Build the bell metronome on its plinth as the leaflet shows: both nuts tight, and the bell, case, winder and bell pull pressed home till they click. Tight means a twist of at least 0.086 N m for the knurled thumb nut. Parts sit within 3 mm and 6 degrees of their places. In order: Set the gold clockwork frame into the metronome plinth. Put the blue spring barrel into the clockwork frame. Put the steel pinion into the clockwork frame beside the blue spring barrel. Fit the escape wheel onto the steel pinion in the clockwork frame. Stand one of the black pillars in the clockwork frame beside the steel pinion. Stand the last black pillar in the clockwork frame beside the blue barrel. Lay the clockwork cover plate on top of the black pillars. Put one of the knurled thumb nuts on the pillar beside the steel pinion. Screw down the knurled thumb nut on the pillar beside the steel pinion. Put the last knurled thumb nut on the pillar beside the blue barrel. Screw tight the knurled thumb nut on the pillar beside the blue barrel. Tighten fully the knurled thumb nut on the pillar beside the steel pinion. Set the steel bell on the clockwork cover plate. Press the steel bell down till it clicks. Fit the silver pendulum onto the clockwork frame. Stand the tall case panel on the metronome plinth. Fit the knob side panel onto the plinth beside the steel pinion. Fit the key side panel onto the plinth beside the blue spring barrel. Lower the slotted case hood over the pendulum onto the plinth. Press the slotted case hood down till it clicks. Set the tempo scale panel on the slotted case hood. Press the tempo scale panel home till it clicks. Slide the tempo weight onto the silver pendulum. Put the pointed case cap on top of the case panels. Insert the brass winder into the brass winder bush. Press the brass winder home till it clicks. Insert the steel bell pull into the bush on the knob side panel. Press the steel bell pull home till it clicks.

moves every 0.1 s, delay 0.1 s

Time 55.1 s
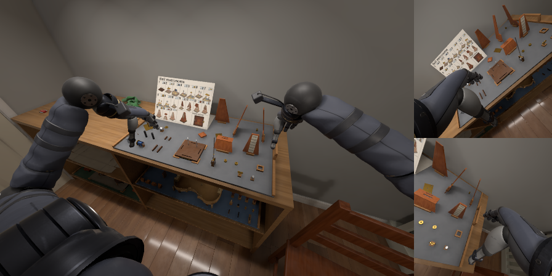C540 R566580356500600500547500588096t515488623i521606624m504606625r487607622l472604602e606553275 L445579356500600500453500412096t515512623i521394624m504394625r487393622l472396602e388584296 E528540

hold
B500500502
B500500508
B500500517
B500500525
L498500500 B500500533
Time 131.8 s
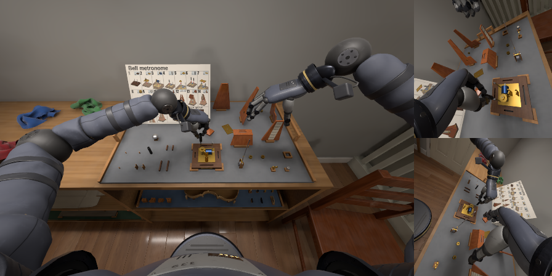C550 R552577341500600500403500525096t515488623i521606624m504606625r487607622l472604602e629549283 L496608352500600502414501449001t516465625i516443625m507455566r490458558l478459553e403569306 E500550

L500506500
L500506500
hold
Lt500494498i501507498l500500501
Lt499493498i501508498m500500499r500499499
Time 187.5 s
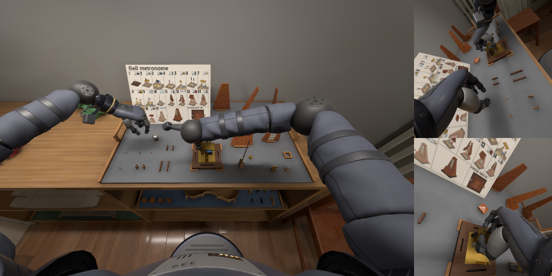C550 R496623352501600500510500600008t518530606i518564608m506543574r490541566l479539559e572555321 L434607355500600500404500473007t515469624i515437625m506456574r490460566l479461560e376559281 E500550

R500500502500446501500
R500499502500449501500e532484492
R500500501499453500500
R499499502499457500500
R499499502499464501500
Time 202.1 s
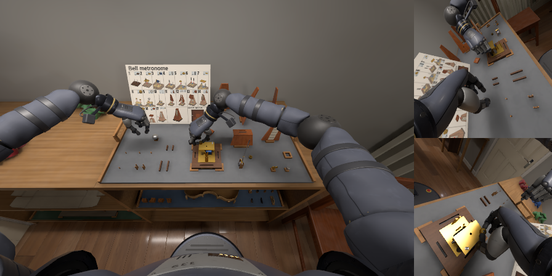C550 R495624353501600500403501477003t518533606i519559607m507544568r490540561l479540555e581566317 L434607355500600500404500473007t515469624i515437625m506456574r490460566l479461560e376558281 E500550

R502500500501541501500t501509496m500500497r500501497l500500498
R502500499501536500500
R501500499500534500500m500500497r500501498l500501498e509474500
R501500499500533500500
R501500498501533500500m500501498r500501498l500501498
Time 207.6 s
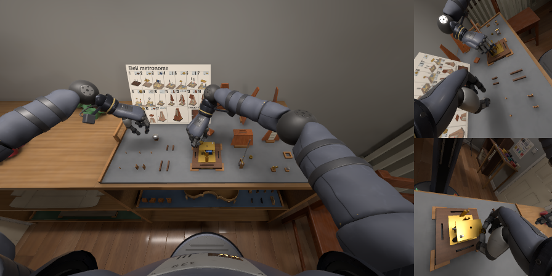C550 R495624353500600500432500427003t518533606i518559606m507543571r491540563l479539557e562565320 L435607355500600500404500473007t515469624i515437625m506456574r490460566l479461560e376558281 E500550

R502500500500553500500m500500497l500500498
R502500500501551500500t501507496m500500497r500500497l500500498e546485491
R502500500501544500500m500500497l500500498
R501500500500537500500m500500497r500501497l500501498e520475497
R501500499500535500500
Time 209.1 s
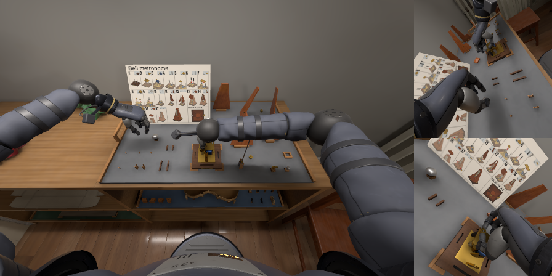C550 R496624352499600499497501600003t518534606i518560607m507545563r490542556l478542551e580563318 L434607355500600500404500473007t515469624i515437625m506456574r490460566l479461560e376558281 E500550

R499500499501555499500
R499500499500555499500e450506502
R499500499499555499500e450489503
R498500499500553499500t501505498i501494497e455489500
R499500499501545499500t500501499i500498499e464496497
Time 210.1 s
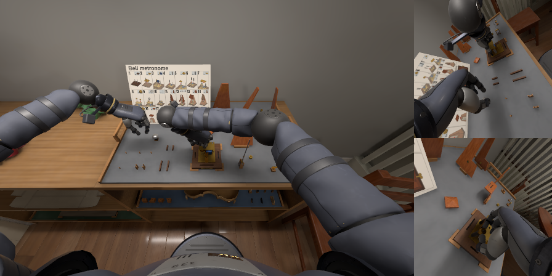C550 R496624351500600500598500519008t517530606i518563607m507545563r490542556l478542551e544563319 L434607355500600500404500473007t515469624i515437625m506456574r490460566l479461560e376558281 E500550

R501500500500497500500i500501500m500499506r500500503l500498503
R501500500500486500500m500498507r500499504l501497504
R501500501500473500500t500499500m500499507r500498507l501499504
R501500501500460500500m500500506r500500504l501498503e525484506
R501499501500452500500r500500504l501498503
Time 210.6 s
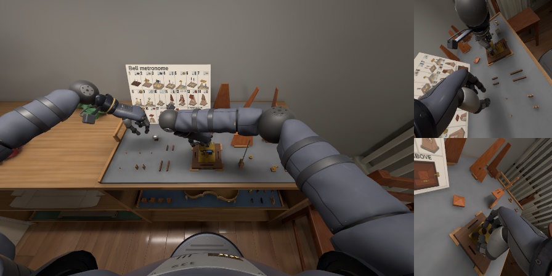C550 R496624352500600500589500545008t517530606i518564607m507543570r490541562l478540555e548562320 L434607355500600500404500473007t515469624i515437625m506456574r490460566l479461560e376558281 E500550

R502499501500448500500m500501503r500500502l501499503
R501500501500448500500r500500502e543484501
R501500501500448500500r500500502
R500500501499448500500l500500501e544484496
R500500501499448500500r500499501l500500501
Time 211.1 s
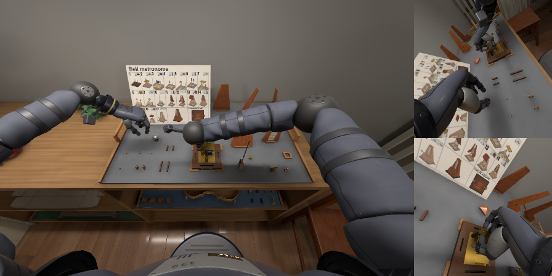C550 R496625352501600500505500600009t517530606i518564607m507544574r490541565l479539559e572552321 L434607355500600500404500473007t515469624i515437625m506456574r490460566l479461560e376559281 E500550

R500499502500448501500e539486492
R500499502500450501500
R500500501499452501500e520482494 Le500501500
R499500501499461501500e506477497
R499499502500471501500
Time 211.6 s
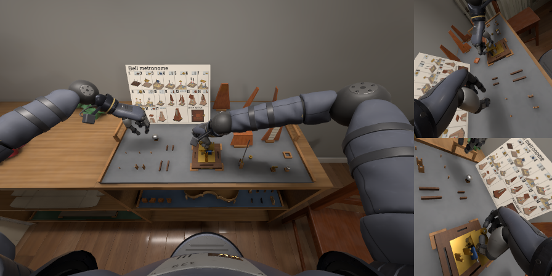C550 R496624352501600500430501571010t517530606i518564607m507544574r490540566l479539559e584545318 L434607355500600500404500473007t515469624i515437625m506456574r490460566l479461560e376558281 E500550

R499499502500476501500
R500499502500477501500
R500499502500476500500e507516499
R499500501500474500500e511537499
R500501500500473500500e508546498
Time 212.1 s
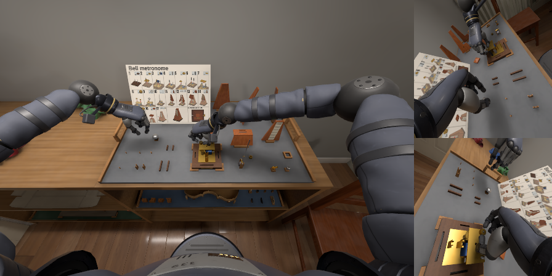C550 R495624353501600500406500533009t517530606i518564607m507544574r490540566l479539559e585541318 L434607355500600501404500473007t515469624i515437625m506456574r490460566l479461560e376559281 E500550

R500500500500472500500e502544497
R500500499500467500500e491545498
R499500499500458500500
R499501499500456500500t500501500i500499500
R498499500500461500500t501508497i501493497m500500498r500500498l500501499
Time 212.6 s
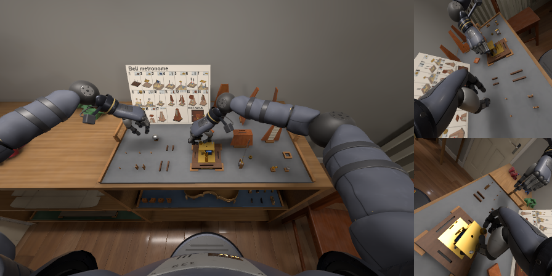C550 R495624353500600500404500471009t517530606i518564607m507544574r490540566l479539559e582564318 L434607355500600500404500473007t515469624i515437625m506456574r490460566l479461560e376559281 E500550

R499500499500473500500t500503500i500498500m499500500r501500500l500501500
R499499499500487500500t501509497i501492497m500500498r500500498l500501499
R500499499t501514494i502488494m500500497r500500497l501500497
Rt502517491i503485491l501500497
Rt502517490m500500497r500500497
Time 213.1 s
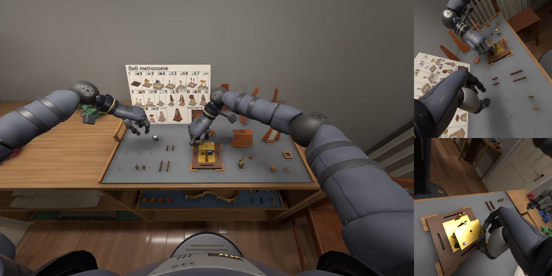C550 R495624353499600500419499442003t517534606i518560607m506544571r490540563l479540557e571566319 L434607355500600500404500473007t515469624i515437625m506456574r490460566l479461560e376559281 E500550

Rt503519489i504483490m500500497r500500497l501501498
R500501499500512499500t502519489m500500497l500500498
R501501500500534499500m500500497r500500497l500500498e533496494
R501501500501546500500m500500497r500501497l500500498
R501501500501545500500e536481493
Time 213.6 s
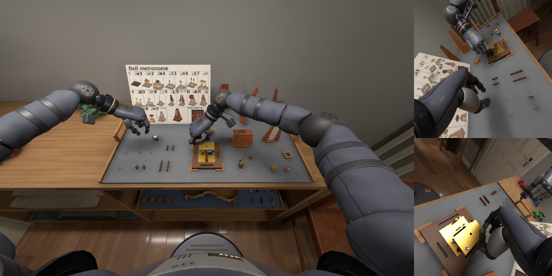C550 R495624353501600500405500469003t517534606i518560607m506544566r490540559l479540554e577565319 L434607355500600500404500473007t515469624i515437625m506456574r490460566l479461560e376559281 E500550

R501501501500541500500m500500497l500501498
R501501501500538500500
R501501500500535500500m500501498r499501499
R500501499500533501500e508498497
R500501499500528501500e506515496
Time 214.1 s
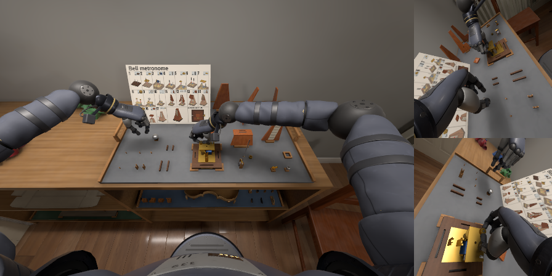C550 R496624353500600500410500543003t514535606i518559607m506545563r490542557l478541552e590555316 L434607355500600500404500473007t515469624i515437625m506456574r490460566l479461560e376559281 E500550

R500501500501517500500r500501499l500501499
hold
hold
hold
R500501499499519500500e499524496
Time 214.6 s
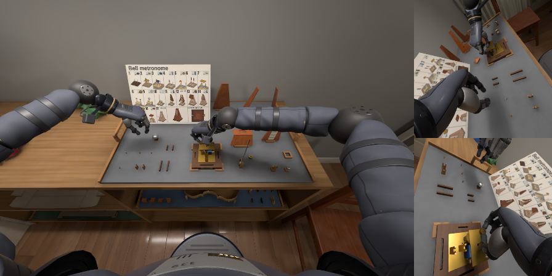C550 R496624353500600500417500556003t513535606i518559607m506545563r490542556l478542551e591558316 L434607355500600500404500473007t515469624i515437625m506456574r490460566l479461560e376559281 E500550

R500501499499538500500t508519489r500501500e494541494
R501501499500549500500
R500501498501553499500
R498500497501542500500
R496500498500520500500
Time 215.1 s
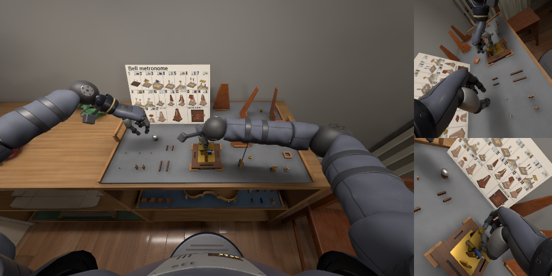C550 R496624353500600500476500597001t513536606i518558607m506545563r490543556l478542551e584571315 L434607355500600500404500473007t515469624i515437625m506456574r490460566l479461560e376559281 E500550

R496500498500505499500
hold
Ri503486491
Rt505509495i501493496 L498500499
Rt500499500i500499500
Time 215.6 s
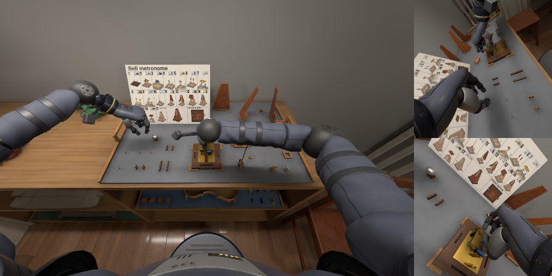C550 R496624353500600500485500599001t512536606i519558607m506545563r490543556l478542551e581573315 L434607355500600500404500473007t515469624i515437625m506456574r490460566l479461560e376559281 E500550

Rt500498500i500501500
Rt500496500i499503500 L500500500
Rt501496500i499504500
Rt502494501i499506500m500499503r500498502l500499502
Rt504495500m500499506r500498504l500499503
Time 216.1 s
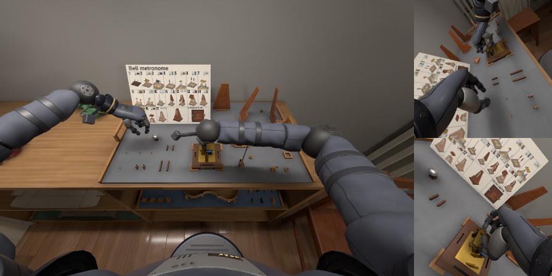C550 R496624352500600500485500599007t512532606i518562607m506545563r490543556l478542551e581573315 L434607355500600500404500473007t515469624i515437625m506456574r490460566l479461560e376559281 E500550

Rt505499500i500502500m500500507r500498507l501498506
R503492500500499500500t504498500i500503500m500500506l501499504
R505479500500498500500m500500506e508486502 L500500500
R513466499500493500500r500500502l500500502e520479500
R524458496500487500500r500500502e533474495
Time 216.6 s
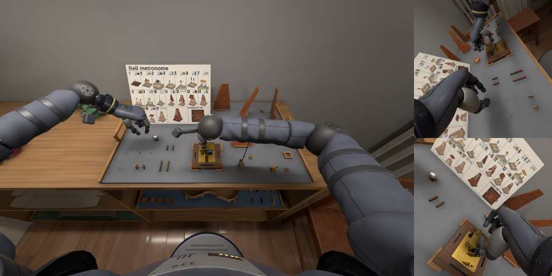C550 R497618352500600500482499598014t517527606i518567607m506544572r490541563l479540556e582571316 L434607355500600500404500473007t515469624i515437625m506456574r490460566l479461560e376559280 E500550

R532455495499483500500r500500502e542473489
R535456495499482500500l500500501e544474484
R539465495500482500500r500499501l500500501e545479478
R544475494500482500500e547485471
R548487493499482500500e549491464
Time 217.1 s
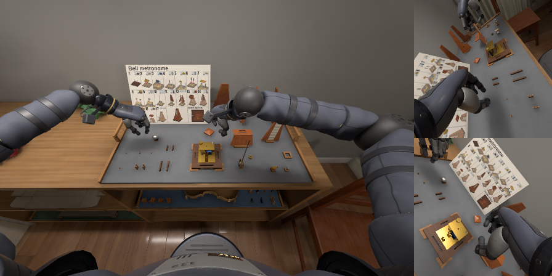C550 R516597350500600501453499588014t517527606i518568607m506544574r490540566l478540559e603558309 L434607355500600500404500473007t515469624i515437625m506456574r490460566l479461560e376559281 E500550

R551499493499482500500
R547514493499482500500l501499501
R540527495499482500500
R533539496500482500500
R527547497500482500500
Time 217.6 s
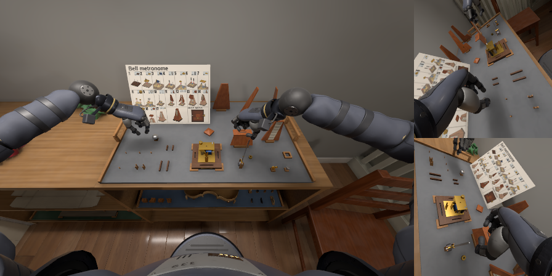C550 R541605347500600500424500566014t517527606i518568607m506544574r490540566l479539560e626559287 L434607355500600500404500473007t515469624i515437625m506456574r490460566l479461560e376559281 E500550

R525551497500482500500
R525552496500482500500
R521549497500484500500
R515544498500488500500e499511497
R508530499501493500500
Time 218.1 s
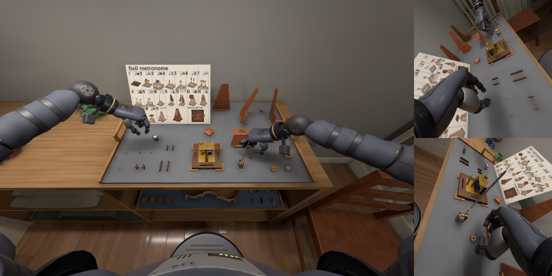C550 R552629345500600499410500543014t517527606i518568607m506544574r490540566l479539560e628565281 L434607355500600500404500473007t515469624i515437625m506456574r490460566l479461560e376559281 E500550

R504513499
hold
hold
hold
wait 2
R500499501
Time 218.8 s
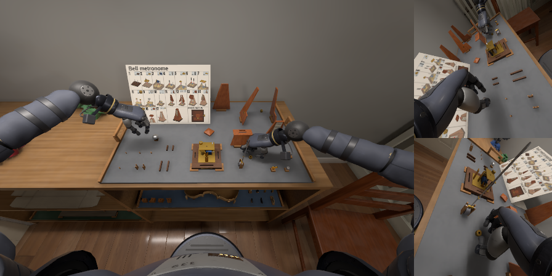C550 R553635345500600500408500539014t517527606i518568607m506544574r490540566l479539560e628567281 L434607355500600500404500473007t515469624i515437625m506456574r490460566l479461560e376559281 E500550

hold
hold
R499501500
R499507500
R500514499
R500516499
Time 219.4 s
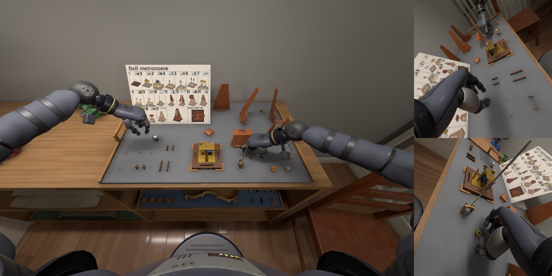C550 R553636345500600500408500539014t517527606i518568607m506544574r490540566l479539560e628568281 L434607355500600500404500473007t515469624i515437625m506456574r490460566l479461560e376559281 E500550

R500513500
R500507500
hold
R500500500
Rt501504500i500496500
Rt500505500
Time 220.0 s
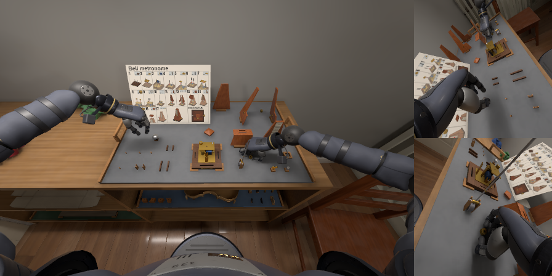C550 R553641345500600500408500539014t517527606i518568607m506544574r490540566l479539560e627570281 L434607355500600500404500473007t515469624i515437625m506456574r490460566l479461560e376559281 E500550

Ri500496501
Ri500496501
Rt500501500i500496500
Rt501501500i501495500
Rt501502500i501495500
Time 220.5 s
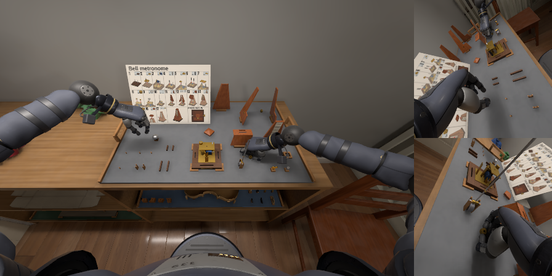C550 R553641345500600500408499539006t517532606i518562608m507544574r490540566l479539560e627570281 L434607355500600500404500473007t515469624i515437625m506456574r490460566l479461560e376559281 E500550

Rt500501500i500499500
Rt500501499i500499499l500500499
Rt500504498i500497498m500500497r500500498l500500498
R500500500t501505497i501495497r500500497l501500497
R500497500m500500497r500500497
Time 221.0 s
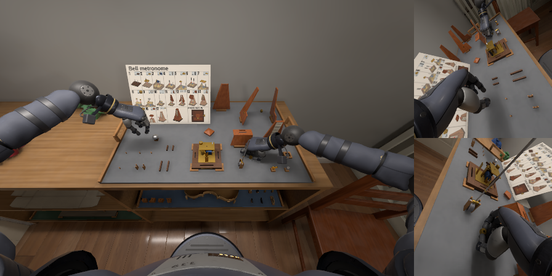C550 R553641345500600500408500539005t517532606i518560608m507544573r490540565l479539559e627570281 L434607355500600500404500473007t515469624i515437625m506456574r490460566l479461560e376559281 E500550

R500492500t501506498i501494498m500500497r500500497l501501497
R500488500m500500497r500500497
R499487500m500500497r500500497l500500498
R500492500i501494497m500500497r500500497l500500498
R500497500
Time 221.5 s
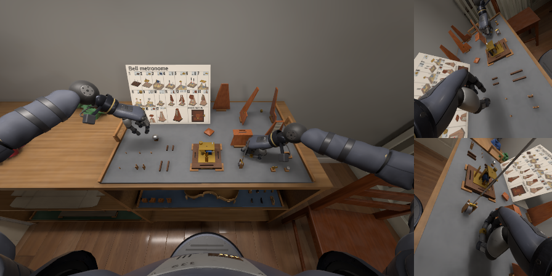C550 R553637345500600500408499539003t518533606i518559608m507544568r490540561l479540555e628569281 L434607355500600500404500473007t515469624i515437625m506456574r490460566l479461560e376559281 E500550

Rm500500497r500501497l500501498
hold
R499498500 L503500500
R494491501t500506497m500501498r500501499l500501499 L517500500
R488483502500501500500i501493497l500501499 L532500500
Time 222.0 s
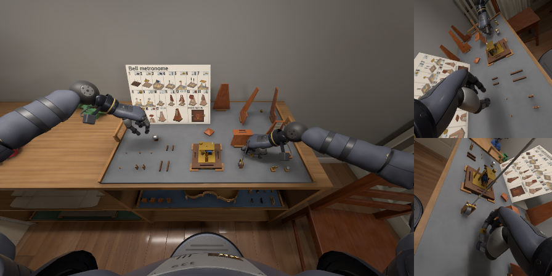C550 R553636345500600500408500539003t518533606i518559608m507544564r490540557l479540552e628568281 L436607355500600500404500473007t515469624i515437625m506456574r490460566l479461560e377559282 E500550

R481473504499502500500r499501499 L540499501
R476466505499503499500r499501499l500501499 L538499501
R470466506500503499500e490490519 L524500500
R466473506500503500500e486490523 L508500500500500500500
R461482506500503500500r500502499e481497525
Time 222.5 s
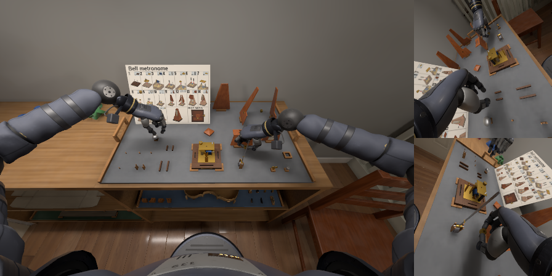C550 R542622347500600500410500543004t517533606i518559608m507545563r490542556l478542551e624565287 L451607355500600500404500473007t515469624i515437625m506456574r490460566l479461560e381560288 E500550

R457490508500503500500e475502528
R454496509e471503529
R454499509500502500500
R456501508500503500500
R462503506501503500500
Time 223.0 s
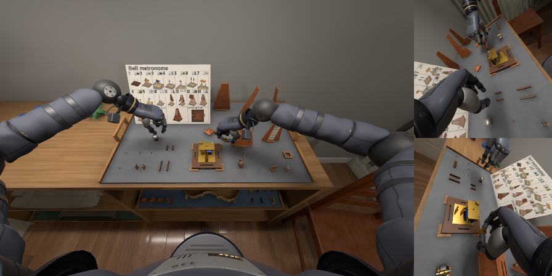C550 R517617352500600499412501547004t517533606i518559608m507545563r490543555l478542551e607565305 L452607355500600500404500473007t515469624i515437625m506456574r490460566l479461560e381560288 E500550

R476507504 L500500499
R491511501
R499508500
R501503500
hold
